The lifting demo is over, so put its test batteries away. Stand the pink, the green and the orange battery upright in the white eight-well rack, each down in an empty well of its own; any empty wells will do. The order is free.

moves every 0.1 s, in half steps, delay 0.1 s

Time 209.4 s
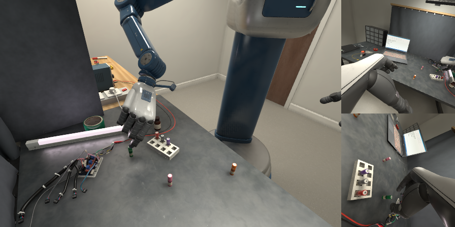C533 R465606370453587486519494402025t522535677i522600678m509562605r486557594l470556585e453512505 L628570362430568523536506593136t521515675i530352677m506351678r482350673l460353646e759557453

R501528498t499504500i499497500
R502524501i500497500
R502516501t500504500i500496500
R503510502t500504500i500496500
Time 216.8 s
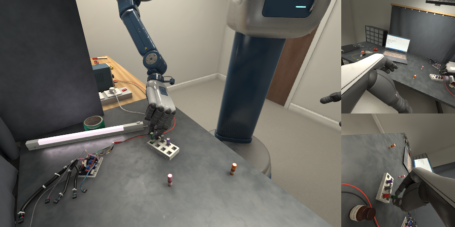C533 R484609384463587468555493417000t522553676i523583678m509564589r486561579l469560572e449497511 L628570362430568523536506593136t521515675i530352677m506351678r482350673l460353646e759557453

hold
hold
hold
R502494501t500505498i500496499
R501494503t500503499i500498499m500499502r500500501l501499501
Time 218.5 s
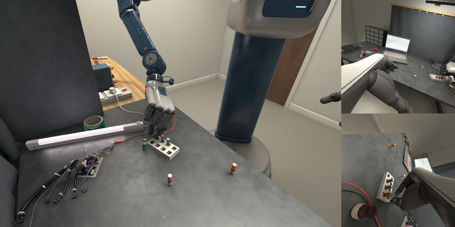C533 R484609384463587468555493417000t522555676i523581677m510563595r486559585l470558577e449496511 L628570362430568523536506593136t521515675i530352677m506351678r482350673l460353646e759557453

Ri500499500
Rr499500500
hold
Rt500501500i500499500m499500500r500500499
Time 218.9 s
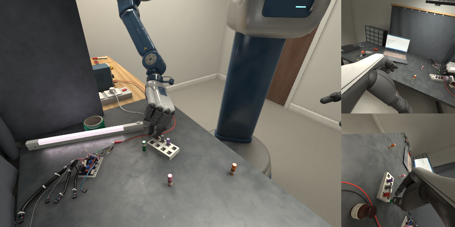C533 R484609384463587468555493417000t522555676i523580677m510563595r486559585l470558577e449496511 L628570362430568523536506593136t521515675i530352677m506351678r482350673l460353646e759557453

hold
Rt500502500i500499500m500500499r500500499
Rt500498501i500502501m500499510r500498510l501498508
Rt500501501i500499501
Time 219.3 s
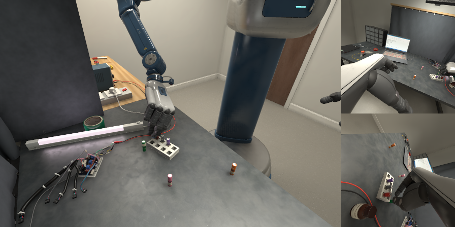C533 R484609384463587468555493417000t522557676i523580677m509563595r486559584l470558577e449496511 L628570362430568523536506593136t521515675i530352677m506351678r482350673l460353646e759557453

Rt500502501i500498501
Rt500504500i500496500r500500502
Ri501495500
Rt499500500
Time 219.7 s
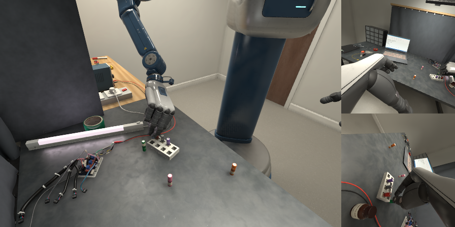C533 R484609384463587468555493417000t522558677i523578678m509562605r486557594l470556584e449496511 L628570362430568523536506593136t521515675i530352677m506351678r482350673l460353646e759557453

Rt500504499i501496499m500500499r500500499l500500499
Rt500509497i501492497m500500496r500500496l500500497
Rt500507498i500495498m500500495r500500496l501500496
R501484503t500503499i500498499m500499497l501500498
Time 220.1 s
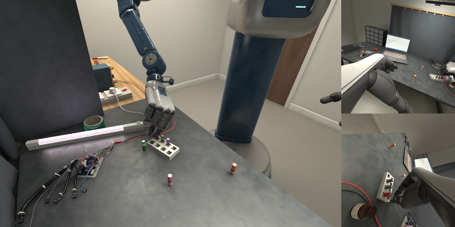C533 R484609384463587468555493417000t521559676i523576678m509562603r486557592l470556582e449496511 L628570362430568523536506593136t521515675i530352677m506351678r482350673l460353646e759557453

R501458503t500490500i499509500m500500501r500500501l501500501
R508440488500504500500t500479501i498523502m500500503r500500503l500500503
R518434461500512500500t500473500i499519500m500500503
R528450435500520500500i499517500m500500503r500500502l500500502
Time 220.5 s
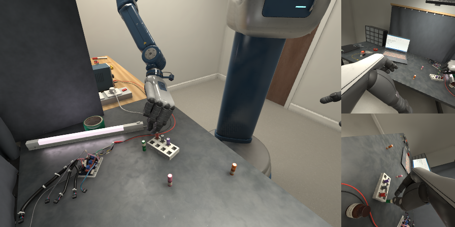C533 R484601382462587469554493416009t521545677i522590679m509562603r486557592l470556583e447492509 L628570362430568523536506593136t521515675i530352677m506351678r482350673l460353646e759557453

R535476416500520500500
R542498406499520502500
R542504398497520501500
R543504399497520501500
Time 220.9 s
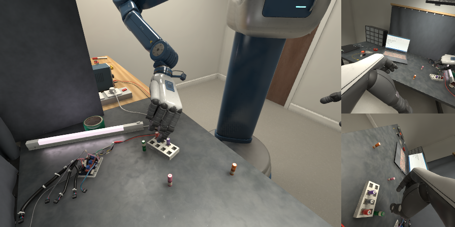C533 R491597365458587475540494409029t521531676i522601679m509562605r486557594l470556584e455517499 L628570362430568523536506593136t521515675i530352677m506351678r482350673l460353646e759557453

R543504399496518502500
R542510408498518503500
R535520423497516501500
R526528441497512501500
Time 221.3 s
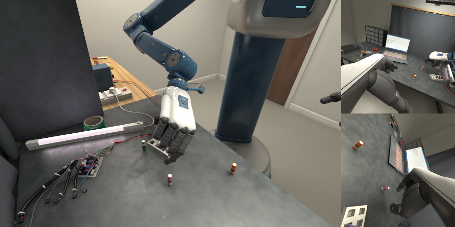C533 R498599345455587481528494404030t521531676i522601679m509562605r486557594l470556584e468539482 L628570362430568523536506593136t521515675i530352677m506351678r482350673l460353646e759556453

R517534463e537540462
R510526480496502502500e521522478
R503514495e512510493
R502502501
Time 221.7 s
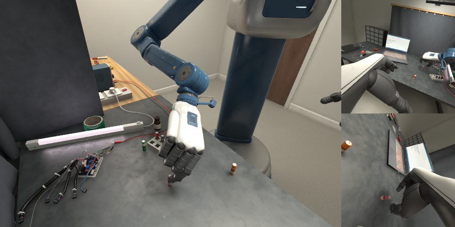C533 R501605337454587483523493403030t521531676i522602679m509562605r486557594l470556584e473544476 L628570362430568523536506593136t521515675i530352677m506351678r482350673l460353646e759556453

hold
hold
hold
hold
hold
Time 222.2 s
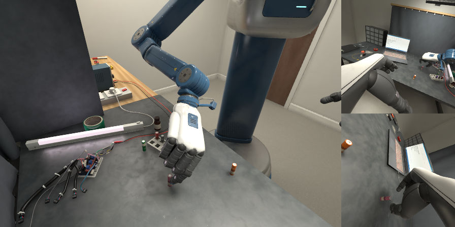C533 R501605337454587482524493403030t521531676i522602679m509562605r486557594l470556584e473544477 L628570362430568523536506593136t521515675i530352677m506351678r482350673l460353646e759556453

hold
hold
R499498502
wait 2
R501498503
hold
R501500503t500502500i500497499
R501508503t500505500i500493499
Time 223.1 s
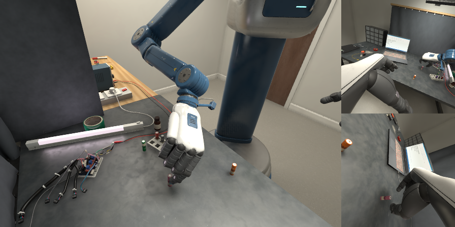C533 R501605337454587482524493403029t521531676i522601678m509562605r486557594l470556584e473544477 L628570362430568523536506593136t521515675i530352677m506351678r482350673l460353646e759556453

R502520501t500505500
R502528501t500504500
R501532503t500503500i500497500
R501526503t500503500i500497500
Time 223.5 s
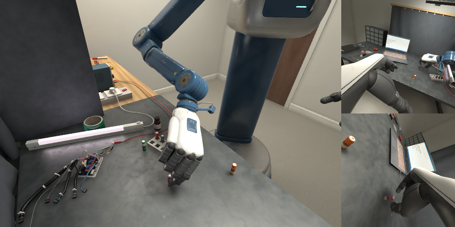C533 R501611337454587482523493403021t521536676i522595678m509561605r486557594l470556584e475546477 L628570362430568523536506593136t521515675i530352677m506351678r482350673l460353646e759556453

R502516501t500503500
R502506501t500504500i500497500
Rt500504500i500497500
Rt500504500i500497500
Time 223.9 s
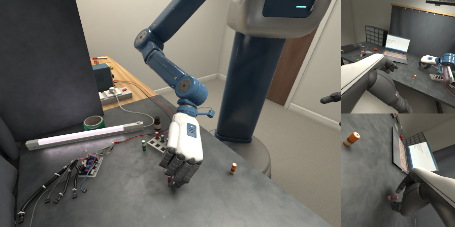C533 R501614337454587482524493403015t522541676i522592678m509561605r486557594l470556584e476547478 L628570362430568523536506593136t521515675i530352677m506351678r482350673l460353646e759556453

Rt500504500i500496500
Rt500503500
Rt500503500i500496500
Rt500503500i500496500
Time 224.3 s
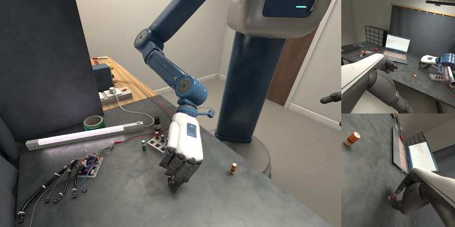C533 R501614337454587482524493403009t522545676i522588678m509561605r486557594l470556584e476547478 L628570362430568523536506593136t521515675i530352677m506351678r482350673l460353646e759556453

Rt499504500i500496500
Ri500496500
Rt499504500i500496500
Rt500504500i500496500
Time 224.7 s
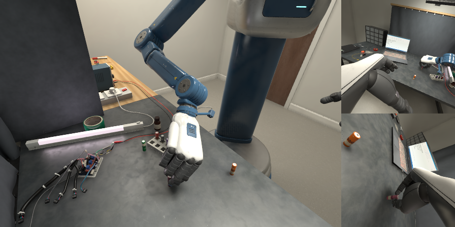C533 R501614337454587482524493403002t521549676i522583678m509561605r486557594l470556584e476547478 L628570362430568523536506593136t521515675i530352677m506351678r482350673l460353646e759556453

Rt500501500i500495500
Rt501502499i501497499m500500499
Rt501506498i501494498m500500496r500500496l500500497
Rt501508498m500499495l501500496
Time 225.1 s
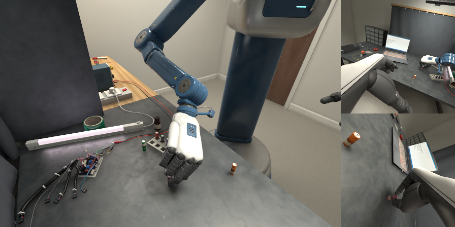C533 R501614337454587482524493403001t521549676i523581678m509562604r486557593l470556584e476547478 L628570362430568523536506593136t521515675i530352677m506351678r482350673l460353646e759556453

Rt501509498i501494498m500500495r500500496
Rm500500495r500500496l501501496
Rt501507498i501493498m500500495r500500496
R501494503t500508498i501492498m500500496r499500496l501501497
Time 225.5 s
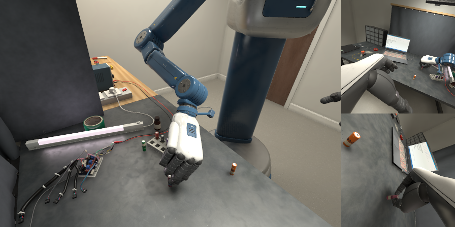C533 R501614337454587482524493403000t521550676i523581678m509562597r486557587l470557578e476547478 L628570362430568523536506593136t521515675i530352677m506351678r482350673l460353646e759556453

R500472504500504500500i501491497m500500496r499501496l500501497
R500448507500510500500m500500496r500501496l500501497
R500428514500522500500t501509497m500500496r500501496l500501497
R501422524500532500500m500501496r500501497l500501497
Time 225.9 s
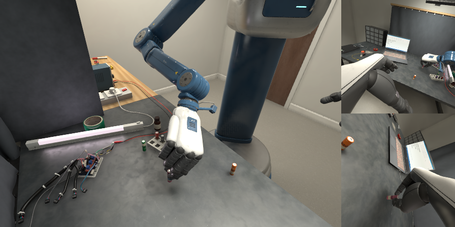C533 R501605339453587485516492402000t521550677i523580678m509562593r486558583l470558575e476547478 L628570362430568523536506593136t521515675i530352677m506351678r482350673l460353646e759556453

R501432546502536501500r499502498e512512496
R500452567502538501500e512514508
R498476580502538504500m500501498r499502499l500501499
R496492583502538504500
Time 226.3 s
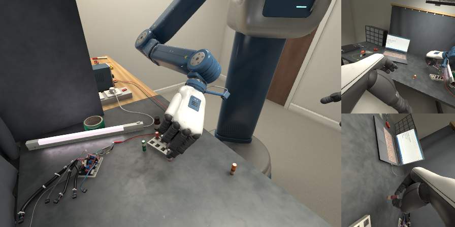C533 R501595352451587497490491401001t521550676i523580678m509563590r486559581l469559573e477549481 L628570362430567523536506593136t521515675i530352677m506351678r482350673l460353646e759557453

R497512582503538502500r500502499
R498528573503536502500
R498542547503528502500
R500550522503518502500e528524497
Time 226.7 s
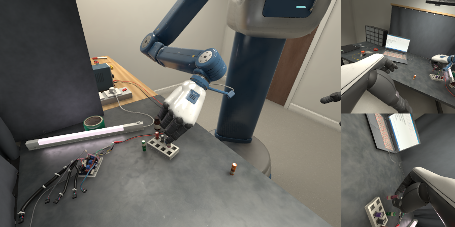C533 R500600367453588509467492406001t521550676i523580678m509564589r486561580l469560572e483555488 L628570362430568523536506593136t521515675i530352677m506351678r482350673l460353646e759557453

R501544506
R501530503
hold
R502502504
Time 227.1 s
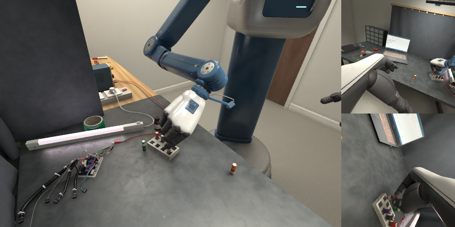C533 R500607367452587512464493407001t521550676i523580678m509564589r486561580l469560572e485557487 L628570362430568523536506593136t521515675i530352677m506351678r482350673l460353646e759557453

hold
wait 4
R501498503
R504500505
R506502506
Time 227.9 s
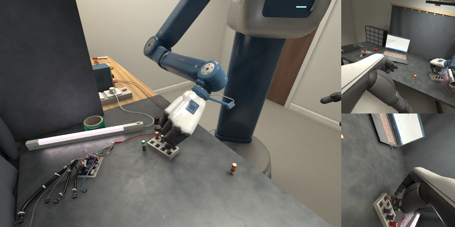C533 R500607368452587512464493407001t521550676i523580678m509564589r486561580l469560572e486557488 L628570362430568523536506593136t521515675i530352677m506351678r482350673l460353646e759556453

R504504505
R501504503
R501504503
R502504501
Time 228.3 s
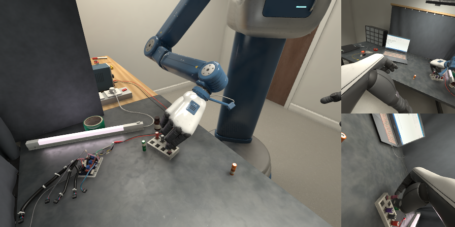C533 R501608368452587512464493407001t521550676i523580678m509564589r486561580l469560572e486557488 L628570362430568523536506593136t521515675i530352677m506351678r482350673l460353646e759556453

R502504501
R499504502
R499504502
R501498503
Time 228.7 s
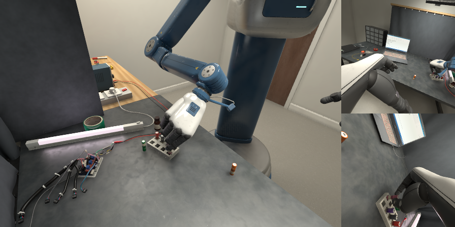C533 R501609368452587512464493407001t521550676i523580678m509564589r486561580l469560572e486558488 L628570362430568523536506593136t521515675i530352677m506351678r482350673l460353646e759556453

hold
hold
R499498502
hold
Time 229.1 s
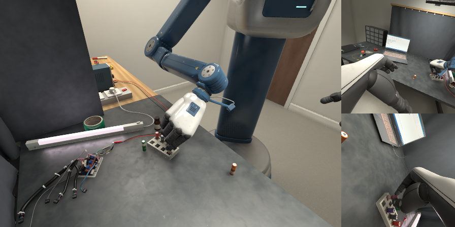C533 R501609368452587512464493407001t521550676i523580678m509564589r486561580l469560572e486558488 L628570362430568523536506593136t521515675i530352677m506351678r482350673l460353646e759556453

hold
hold
R499496502
R499494502t502509498
R497496501
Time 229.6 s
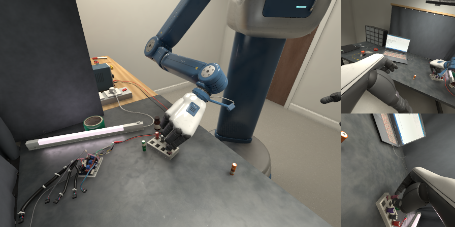C533 R501609368452587512464493407001t521550676i523580678m509564589r486561580l469560572e486557488 L628570362430568523536506593136t521515675i530352677m506351678r482350673l460353646e759556453

R497498501
R497500501
R499502502
R501504503
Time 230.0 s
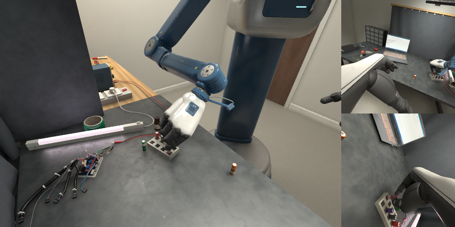C533 R500609368452587512464493407001t521550676i523580678m509564589r486561580l469560572e486557488 L628570362430568523536506593136t521515675i530352677m506351678r482350673l460353646e759556453

R501498503
hold
hold
hold
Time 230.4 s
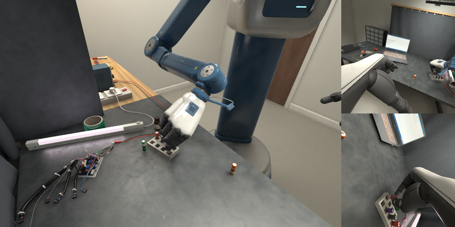C533 R500609368452587512464493407001t521550677i523580678m509564589r486561580l469560572e486557488 L628570362430568523536506593136t521515675i530352677m506351678r482350673l460353646e759557453

hold
hold
hold
R501496503
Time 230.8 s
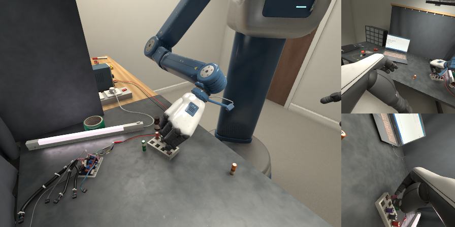C533 R500609368452587512464493407001t521550677i523580678m509564589r486561580l469560572e486557488 L628570362430568523536506593136t521515675i530352677m506351678r482350673l460353646e759556453

R501494503
hold
R502498504
R503500502
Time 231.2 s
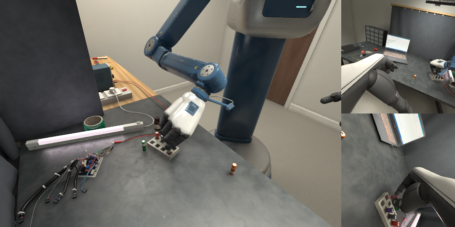C533 R500609368452587512464493407001t521550677i523580678m509564589r486561580l469560572e486557488 L628570362430568523536506593136t521515675i530352677m506351678r482350673l460353646e759556453

R503502502
R502502501
R501504503
R499506502
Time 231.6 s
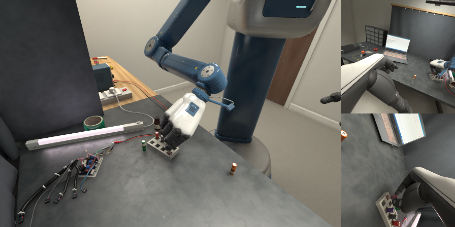C533 R501610368452587512464493407001t521550677i523580678m509564589r486561580l469560572e486558489 L628570362430568523536506593136t521515675i530352677m506351678r482350673l460353646e759556453

R499508502
R501508503
R501508503
R502508501
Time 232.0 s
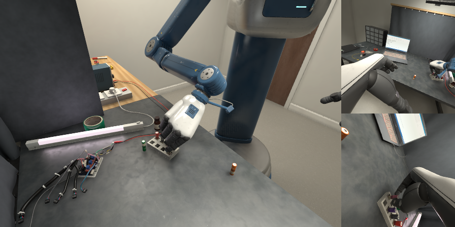C533 R500612368452587512464493407001t521550677i523580678m509564589r486561580l469560572e487558489 L628570362430568523536506593136t521515675i530352677m506351678r482350673l460353646e759556453

R500508500
hold
hold
R501498503
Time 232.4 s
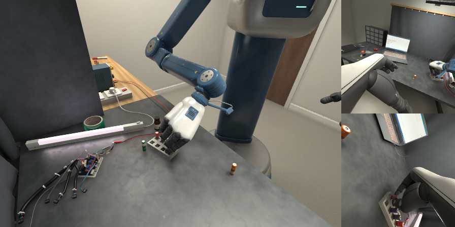C533 R500613368452587512464493407001t521550677i523580678m509564589r486561580l469560572e487558489 L628570362430568523536506593136t521515675i530352677m506351678r482350673l460353646e759556453

hold
Ri501494498
Rt501504499i501497499
R502496501t500499500i500499500
Ri499500500
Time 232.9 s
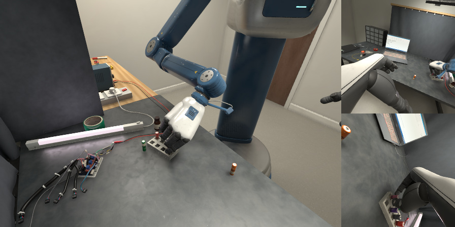C533 R500613368452587512464493407001t522550676i523581678m509564589r486561580l469560572e487558489 L628570362430568523536506593136t521515675i530352677m506351678r482350673l460353646e759556453

Rt500499500
Rt500499500i500501500
Rt500498500i500502500
Rt500495500i499507500m500499503r500499502l500499502
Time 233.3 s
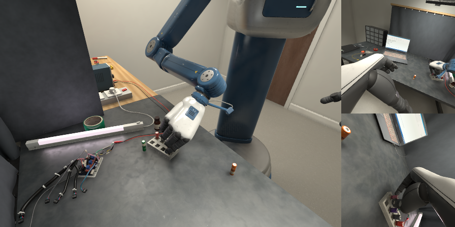C533 R501613368452587512464493407004t521547677i523582678m509564589r486561580l469560572e487558489 L628570362430568523536506593136t521515675i530352677m506351678r482350673l460353646e759556453

R499486502t500498500i499503500
R499462502t500496500i499506500r500500505l500500504
R490442505501494506500t500494500i499507500m499499509r500499506l501498506
R474432511503484514500t500491500i499510500m499500507r500499504l501499505
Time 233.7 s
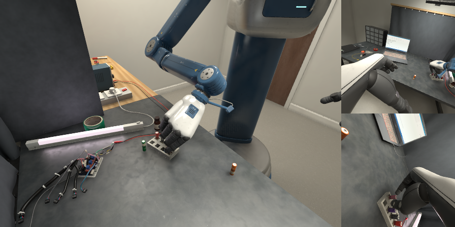C533 R500608368452587511464493407011t521543677i522588678m510563592r486560584l468559575e485557489 L628570362430568523536506593136t521515675i530352677m506351678r482350673l460353646e759556453

R449446520504476519500t500490500i499511500m500500505r500499503l502497505e434438522
R428472527504474519500t500492500i500509500m500500503r500497505l501498504
R419500529505474518500m500500503l501498504
R429518525505478515500m500500503r500498504
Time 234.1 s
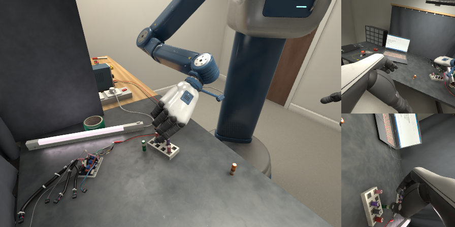C533 R488599372439579505482492402028t521532677i521600678m509562600r486557590l470555582e471542497 L628570362430568523536506593136t521515675i530352677m506351678r482350673l460353646e759556453

R448528521502484511500m500500503r500500503l500500502
R467532514500490507500m500500503
R483524508500494504500m500500503
R495510504m500500503
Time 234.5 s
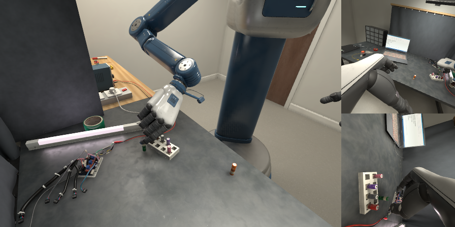C533 R477605375433574500493493401030t521531677i521602678m509562603r486557593l470555585e467536502 L628570362430568523536506593136t521515675i530352677m506351678r482350673l460353646e759556453

hold
hold
hold
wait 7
R502510501t501504500i500496500
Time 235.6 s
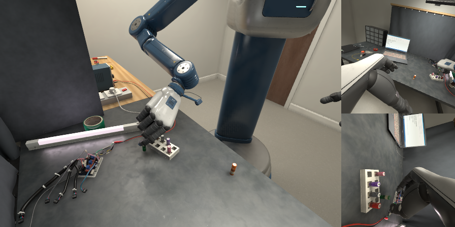C533 R477606375433574499493493400030t521531677i521602678m509562606r486557594l470555585e467536502 L628570362430568523536506593136t521515675i530352677m506351678r482350673l460353646e759556453

R500524500t501505500i500494500
R501532503t500505500
R500530504t500504500i500494500
R500524504t500504500i500494500e505508496
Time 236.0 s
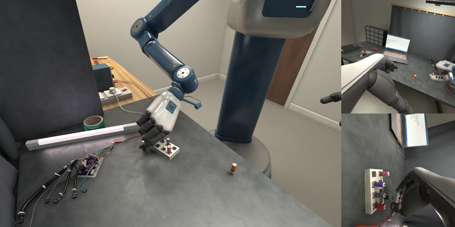C533 R477612376433574499493493400021t521537677i522596678m509562606r486557594l470555585e469539502 L628570362430568523536506593136t521515675i530352677m506351678r482350673l460353646e759556453

R502516501t500504500i500494500
Rt500504500i500494500
R502502501t499505500i500494500
Rt499505500i500494500
